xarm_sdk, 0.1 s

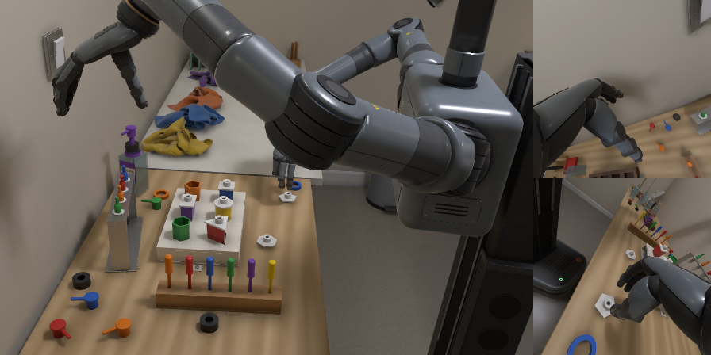R 365 -341 68, -1 0 -100, 9 100 0, 36, tips 17 21 124, 26 73 125, 6 73 125, -13 40 66. L 639 200 462, 0 0 -100, -94 -34 0, 96, tips 17 13 122, 29 -106 123, 6 -107 125, -18 -107 121. Base. Camera 278 961 764, 10 -88 -47, -99 -14 6
right.set_servo_cartesian([365.2, -341.4, 68.3, 179.8, -0.4, 174.8])
right.set_gripper_position(316)
right.move_thumb(16.6, 20.8, 123.9)
right.move_index(25.9, 72.9, 124.7)
right.move_middle(5.6, 73.1, 124.8)
right.move_ring(-13.1, 40.4, 66.4)
left.set_servo_cartesian([638.9, 200.4, 461.8, -179.8, -0.1, -69.9])
left.set_gripper_position(850)
left.move_thumb(16.9, 12.6, 122.0)
left.move_index(29.1, -106.0, 123.5)
left.move_middle(5.6, -106.9, 124.6)
left.move_ring(-18.0, -107.0, 121.0)
base.move(0.0, 0.0, 0.0)

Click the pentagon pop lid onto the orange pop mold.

right.set_servo_cartesian([361.3, -345.4, 54.8, 180.0, -0.4, 178.3])
right.set_gripper_position(322)
right.move_thumb(16.7, 20.6, 123.9)
right.move_index(26.2, 72.9, 124.7)
right.move_middle(5.6, 73.8, 124.8)
right.move_ring(-13.2, 40.4, 66.5)
left.set_servo_cartesian([638.9, 200.4, 462.2, -179.8, -0.2, -70.0])
